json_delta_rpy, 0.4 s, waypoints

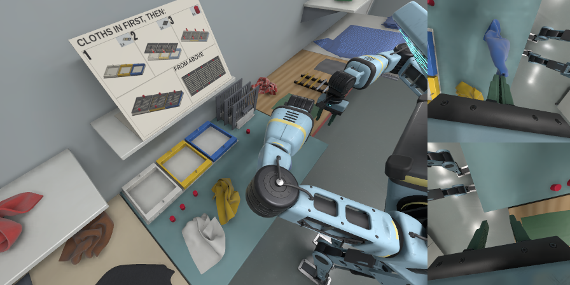R 412 -212 149, -1 0 -100, 100 0 -1, 46. L 441 103 206, 0 2 -100, -100 0 0, 2. Base. Camera 282 596 821, 50 -42 -76, -71 -69 -9

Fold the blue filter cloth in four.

{"right": {"position": {"x": 0.0, "y": 0.1, "z": 0.1}}, "left": {"position": {"x": -2.6, "y": 39.8, "z": -42.9}, "rotation": {"roll": 0.0, "pitch": 0.1, "yaw": 0.1}, "grip": 0.00}, "base": {"forward": 0.0, "left": 0.3, "turn_left": 0.0}}
